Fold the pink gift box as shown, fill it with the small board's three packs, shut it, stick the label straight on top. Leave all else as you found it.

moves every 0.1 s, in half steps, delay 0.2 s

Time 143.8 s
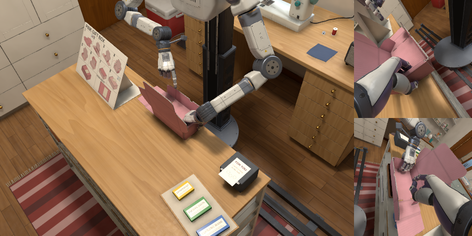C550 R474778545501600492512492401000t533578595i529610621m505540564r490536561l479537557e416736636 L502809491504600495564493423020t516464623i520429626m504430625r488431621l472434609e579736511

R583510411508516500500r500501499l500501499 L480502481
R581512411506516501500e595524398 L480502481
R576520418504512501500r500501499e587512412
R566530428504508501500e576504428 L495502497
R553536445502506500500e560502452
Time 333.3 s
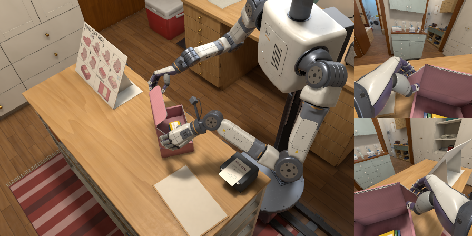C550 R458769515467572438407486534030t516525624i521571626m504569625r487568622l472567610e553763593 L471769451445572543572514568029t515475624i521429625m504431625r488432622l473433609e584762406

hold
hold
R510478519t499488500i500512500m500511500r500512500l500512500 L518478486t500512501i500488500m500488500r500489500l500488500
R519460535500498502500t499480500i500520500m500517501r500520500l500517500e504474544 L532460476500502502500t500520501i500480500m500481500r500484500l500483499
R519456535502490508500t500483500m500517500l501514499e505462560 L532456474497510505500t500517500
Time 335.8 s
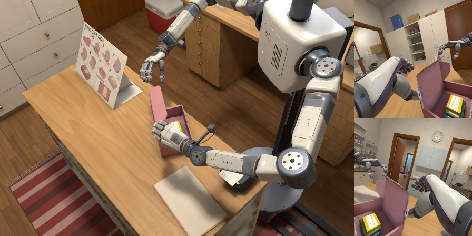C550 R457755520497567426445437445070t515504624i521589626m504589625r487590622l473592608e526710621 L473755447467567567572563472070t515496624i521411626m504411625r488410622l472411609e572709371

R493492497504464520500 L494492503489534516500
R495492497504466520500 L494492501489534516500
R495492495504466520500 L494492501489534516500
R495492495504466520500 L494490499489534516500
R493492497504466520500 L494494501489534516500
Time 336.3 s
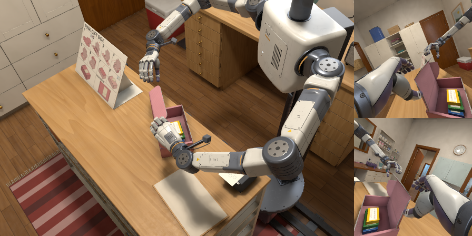C550 R457753519507570428476432431070t515504624i521589626m504589625r487590622l473592608e519710615 L472753447478570568550568447070t515496624i521411626m504411625r488410622l472411609e562702376

R493490497504466520500 L492490502489534516500
R495490495504466520500 L493490503489534516500
R499498482503474514500 L492500514492526512500
R504510469502486508500 L492512530495514507500
R506522466501494504500 L492524534496506503500
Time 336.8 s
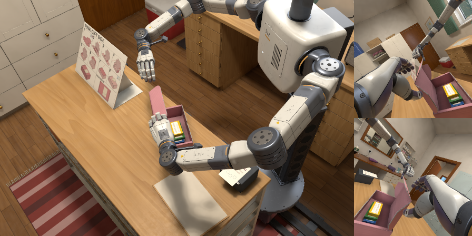C550 R455751518515574434508433427070t515504624i521589626m504589625r487590622l473592608e511711607 L470751447487574567522568430070t515496624i521411626m504411625r488410622l472411609e552700383

R504532477 L494530523e483514519
R503532483 L495530517500500500500e489514516
R502524481 L496524519e490512514
R505514473 L493516528
R508506466 L492508532
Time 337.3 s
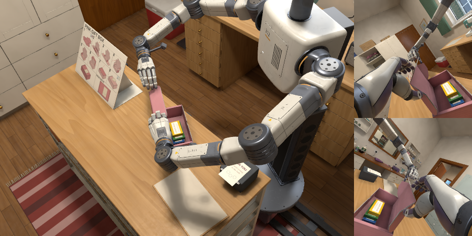C550 R456757512516574435513433427070t515504624i521589626m504589625r487590622l473592608e507714601 L469757454489574566517567428070t515496624i521411626m504411625r488410622l472411609e546703389

R509502462 L491502538
R509502462 L493500538
R511508473498500502500 L500508531501500504500
R512518490497500507500 L507518517499500506500
R516528501498500509500t499503500 L516530507498500511500t499496501
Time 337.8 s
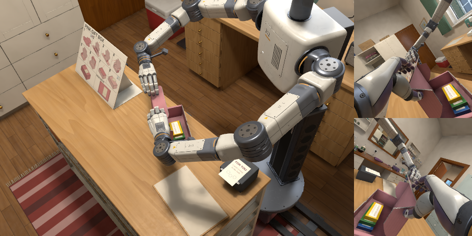C550 R458758503516575435513433427072t515502624i521589626m504589625r487590622l473592608e506716598 L467758462489574566518567428073t516498624i521410626m504411625r488410622l472411609e544704393

R523532502496500513500 L522534506496500513500
R529532505495500517500t499504500 L530532507497500517500i500499500l500497500
R534528506496500521500 L534526508496500521500t500494500i500503500m500501500r500505500l500502501
R538526507494500523500 L538526509496500523500t501492500i500505500m500502500
R538526507494500523500t501503501i499498500 L536528509496500523500t502493500m500503500
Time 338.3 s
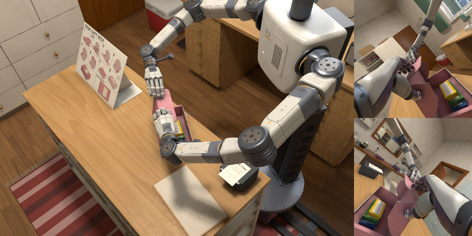C550 R463764504508574433521433428072t514504624i521591626m504589625r487590622l473592608e508718601 L472764464480574564510566426073t514497625i521408625m504410625r488411622l472409608e547707390

R536530507494500522500i499498499 L534530510496500523500i500505500
R534532506494500522500t502503501 L534534510494500523500t503494500i500503500
R532534506494500523500 L532536508494500523500t503495500
R529536505496500523500t503503500i500498500m499498500 L528540507494500522500t503497500i499501500m499502500
R525540505496500523500 L526542507494500522500t500498500i500500501
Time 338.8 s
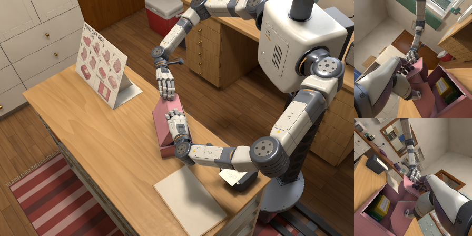C550 R472770505493571430534436431071t513504625i521589625m505591625r487590622l473592608e515721608 L481770466465571561496564423068t515494624i521412625m505410625r488415622l472413610e555712384

R523542504496500523500i500499501m499497501 L522544506494498522500t500499500
R519542504496500521500t503504501m499496501 L519544504494498522500t500500501
R517538503496500519500 L517538505496500519500t501500500i500499499m500502500
R513526502497500515500t502504500m500496500 L513528504497500515500
Rt501503500m500499500r500495500l500495501 Lt502492500i500502500m500502500
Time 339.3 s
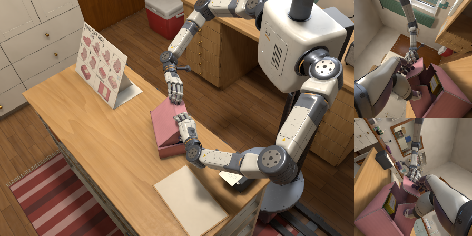C550 R478779507479566427547441434071t515504625i521589625m504591626r487590622l473592608e521724611 L486779467451565558484559421071t514496624i521411626m504409625r488415622l472413610e562720381

R500504498t500507500i500496500m500498500 Li500503500
Rt499507500 Lm500504500l500502500
Rt499507500r500498500l500499500 Lt501495500
Rt500507500i500496500m500497500r500498500l500499500 Lt501497500
Rt500505500l500498500 Lt501498500i500501500
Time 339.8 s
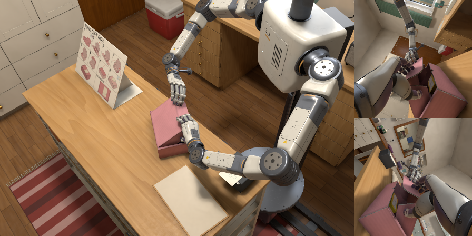C550 R479781507476563426550443435069t515505625i521587625m504590626r487585622l473587609e523726612 L488781467448563558481557420068t515493624i521412625m504409625r488415622l472414610e564723381

Rt500504500i500497500 Lt501499500
Rt500502500i500498500m500498500 Li500500501m500503500
Rt500501500i500499500 Lt500499500
Rt500501500
R498502500t500501500m500499500 Lt500499500i500500499
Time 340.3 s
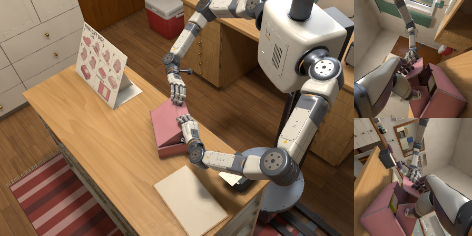C550 R479781507476564426550443435067t515506624i521587625m504590626r487583622l473584609e523726612 L488781467448563558481557420069t515494624i521411626m504410625r488415622l472415610e564723381

hold
R498492509t500501500i501500500e499486506 L502492491e500484492
R499470529 L511470473t500499500e514468477
R496450552i500499500 L518450458500498498500t501494500i500502500
R489438571t500499500i500502500r500507500l500504500 L524438453500496498500t500490500i500505500m500504500l500501500
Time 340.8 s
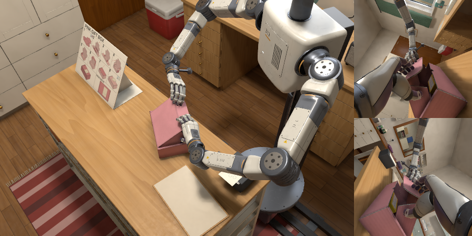C550 R479780508476564427549443434069t515505624i521588625m504589626r487583622l473584609e523726612 L488780466448563558481557420069t515495624i521411625m504411625r488415622l472415610e564723381

R477444584l500505500 L523442459501490496500t500490500i500506500m500505500l500502500
R458464590i500502500m500501500r500505500 L514456477502478489500t500491500i500507500m500506500l500503500
R440486579504502497500t500494500i500505500m500506500r500506500l500507497 L505472493505468483500t500492499i500507500m500506500r500501500l500504500
R433500552511504494500 L500480502505464483500t499500500i500504500m500503500r500503500l500502500
R436510516520506488500t500496500 L501482504505464483500t500499500r500507500l500501500
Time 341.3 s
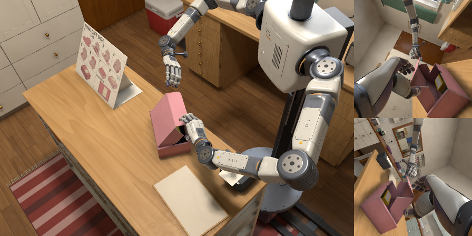C550 R475768525476564427549443434070t515505624i521589625m504589626r487590622l473589609e527714620 L492768457446565554490558419051t515484624i521418625m504417625r488415622l472417610e573713372

R442516487530510484500 L503482504505464483500t500494500i500504500m500502500
R443516470533512483500 L503482504505464483500t500500501i500501500m500501500
R442518464535512483500 L502482502505464483500t500504500m500502500
R440520465535512481500 L501482504505464483500t500506500
R442520464535512481500 L499482504505464483500
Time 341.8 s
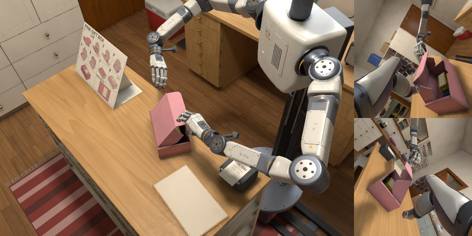C550 R458771528480580443538453420080t515499624i521594625m504595626r487595622l473592608e520714615 L493763457442573537527560425042t515479624i521423625m504421625r488422622l472420610e582715369

R442520464535512481500 L501482504505464483500
R442520464535512483500 L501482504503464485500
R444520464535512483500 L501482504503464485500
R444520464535512483500 L501482504505466483500
R449522457532512484500 L499480504505464483500
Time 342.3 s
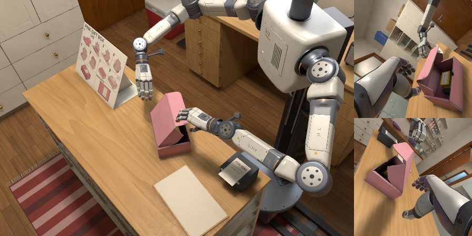C550 R445777521489594469525472407080t515499624i521594625m504595626r487595622l473592608e506713599 L493759458444580524555557439046t515484624i521423625m504423625r488422622l472420610e588725371

R461526446526510487500 L499482504505464483500
R482530428519506490500 L499482504503464483500
R503534410 L498482502503464483500
R517536397 L499482504503464483500
R522538394 L499482504505464483500
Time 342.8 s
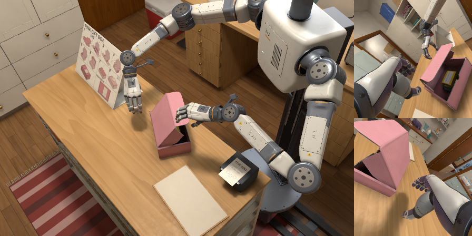C550 R435784508501600494514494401080t515499624i521594625m504595626r487595622l473592608e494712576 L493754458453587510580548464046t515484624i521423625m504423625r488422622l472420610e584734376

R520534404500500502500 L499482504503464483500
R518528423 L498480502503464483500
R511518449 L498482502503464483500
R506508477 L499482504503464483500e439502542
L498484509503466483500
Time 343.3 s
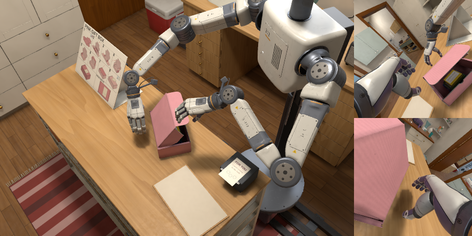C550 R440792485501600495514495401080t515499624i521594625m504595626r487595622l473592608e492717559 L493750458464593500593536493046t515484624i521423625m504423625r488422622l472420610e573739385

L491488516503468483500
L482500534503474485500
L471516561
L463530582
L460536591e456510578
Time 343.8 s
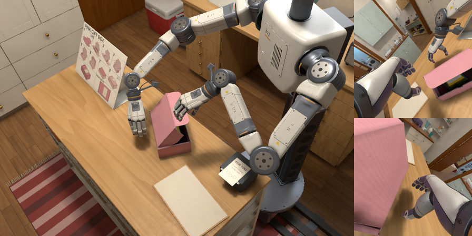C550 R440792483501600495514495401080t515499624i521594625m504595626r487595622l473592608e492718557 L491748463478597496595522520046t515484624i521423625m504423625r488422622l472420610e558740398

R500500500 L462534587e461506573
L469526571e471502561
L478518545
L490508522
hold
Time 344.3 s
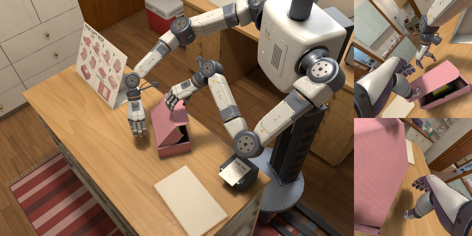C550 R440792483501600495514495401080t515499624i521594625m504595626r487595622l473592608e492718556 L482755483479598495596522520046t515484624i521423625m504423625r488422622l472420610e548742416

hold
hold
R515518503 L491506498501498496500
R530536507 L483512497502498491500
R534538510 L481516496502500489500
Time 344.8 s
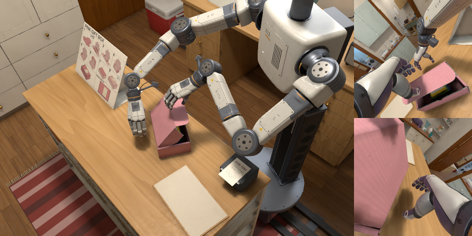C550 R440793483501600495514495401080t515499624i521594625m504595626r487595622l473592608e492717556 L482756485478597496595522520046t515484624i521423625m504423625r488422622l472420610e547742419

R528522507 L483516497502500491500
R523508506e498494521 L489522498501500494500
R523504504 L498532498
R515500503 L502540500
L500540498
